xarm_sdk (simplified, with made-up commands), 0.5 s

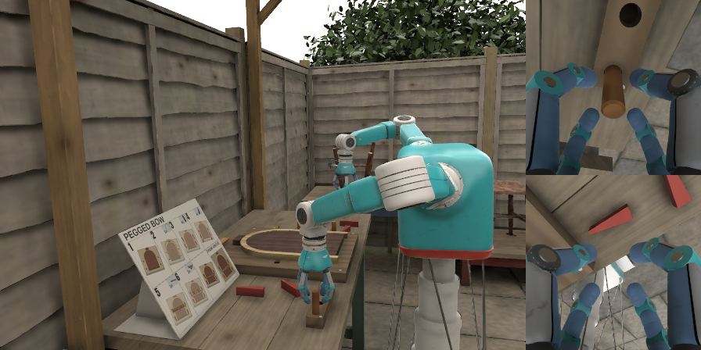R 349 -409 189, 1 0 -100, -98 -19 -1, 41, tips 0 -27 123, 27 0 123, 0 27 123, -27 0 123. L 326 413 80, -1 0 -100, -49 -87 0, 42, tips 0 27 123, 27 0 123, 0 -28 123, -27 0 123. Base. Camera 124 1426 557, 31 -94 -15, -95 -31 -4
right.set_servo_cartesian([349.1, -408.5, 189.5, -179.5, 0.2, -79.0])
right.set_gripper_position(276)
right.move_thumb(0.0, -27.4, 123.3)
right.move_index(27.2, 0.0, 122.8)
right.move_middle(0.0, 27.0, 123.2)
right.move_ring(-26.9, 0.0, 122.8)
left.set_servo_cartesian([326.0, 413.4, 80.5, 179.8, 0.3, -29.4])
left.set_gripper_position(281)
left.move_thumb(0.0, 27.2, 122.7)
left.move_index(27.3, 0.0, 123.1)
left.move_middle(0.0, -27.8, 123.5)
left.move_ring(-27.5, 0.0, 123.1)
base.move(0.0, 0.0, 0.0)

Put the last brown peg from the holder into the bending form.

right.set_servo_cartesian([349.0, -408.5, 189.5, -179.5, 0.2, -79.0])
right.move_thumb(0.0, -27.2, 122.6)
right.move_index(27.7, 0.0, 122.6)
right.move_middle(0.0, 27.6, 123.0)
right.move_ring(-27.4, 0.0, 122.6)
left.set_servo_cartesian([326.3, 413.8, 76.6, 179.9, 0.2, -29.4])
left.set_gripper_position(277)
left.move_thumb(0.0, 27.3, 122.7)
left.move_index(27.2, 0.0, 123.4)
left.move_middle(0.0, -27.7, 123.5)
left.move_ring(-27.3, 0.0, 123.2)
